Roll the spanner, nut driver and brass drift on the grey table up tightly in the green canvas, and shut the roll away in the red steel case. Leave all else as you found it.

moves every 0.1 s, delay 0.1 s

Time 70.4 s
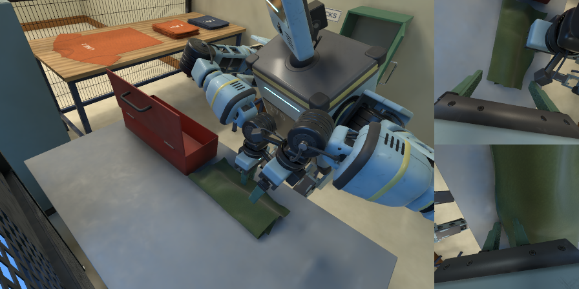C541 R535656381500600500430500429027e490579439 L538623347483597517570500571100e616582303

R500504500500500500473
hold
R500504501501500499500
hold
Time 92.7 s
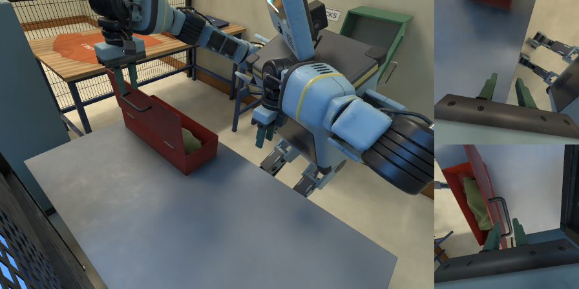C541 R443591404500600500431500428026e480563466 L542618387500600500569500572040e579563319

R500528500
R500524500
R500517500
R500511500
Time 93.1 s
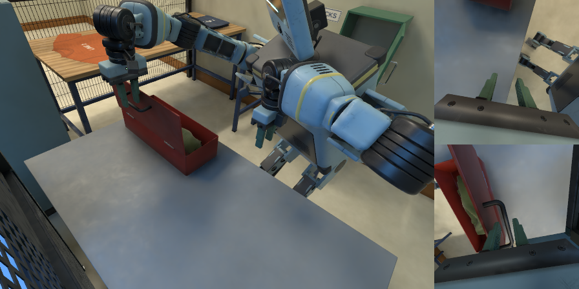C541 R443602404500600500431500428026e476568470 L542618387500600500569500572040e579563319

R500505500
hold
hold
R500500500500500500495
hold
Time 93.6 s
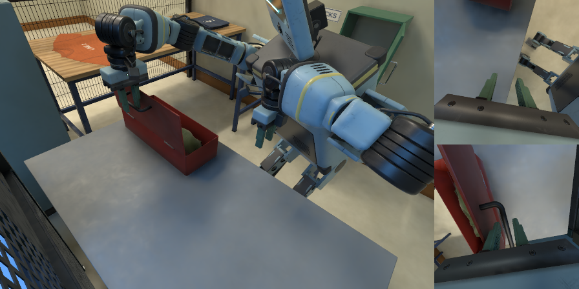C541 R443605404500600500431500428026e475570471 L542618387500600500569500572040e579563319

hold
R500500500500500500495
hold
R500500500500500500495
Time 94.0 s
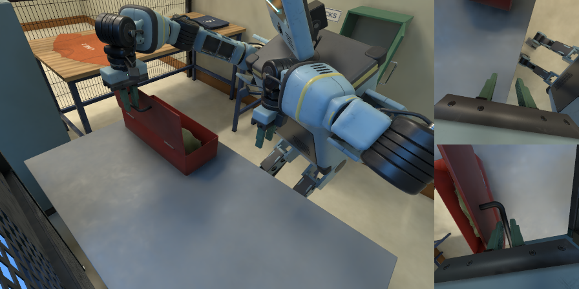C541 R443605404500600500431500428016e475570471 L542618387500600500569500572040e579563319

hold
R500500500500500500497
hold
hold
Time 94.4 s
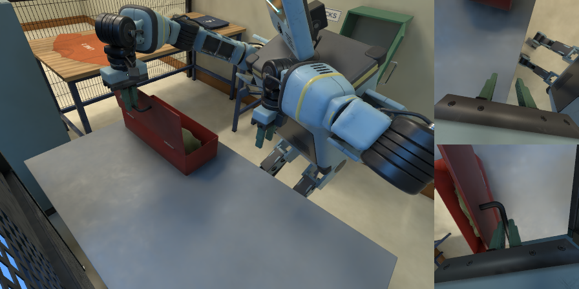C541 R443605404500600500430500428010e475570471 L542618387500600500569500572040e579563319

hold
R500500500500500500497
R500500500500500500505
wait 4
R504498504
R509497509
R517496516
R523496522e497494532
